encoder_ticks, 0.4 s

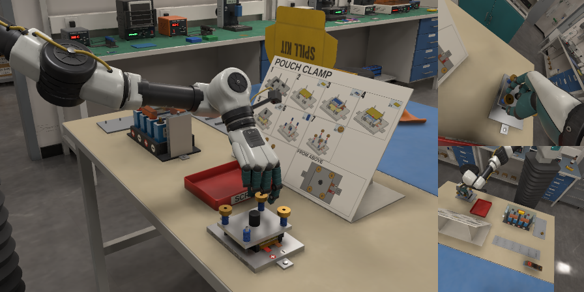R joints 10 59 45 22 -77 97, 209 -808 74, 0 0 -100, -59 -81 0, 15, tips 5 26 125, 24 67 126, 7 45 69, -10 41 63, -22 40 56. Torso joints 415. Base. Camera -525 -1067 514, 83 40 -40, 43 -90 -1
2166,2715,2557,2294,1170,3150,15,5,26,125,24,67,126,7,45,69,-10,41,63,-22,40,56,415,0,0,2048

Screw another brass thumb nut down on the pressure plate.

2166,2715,2556,2294,1170,3150,0,6,41,124,26,52,123,7,45,68,-10,41,63,-21,40,55,415,0,0,2048
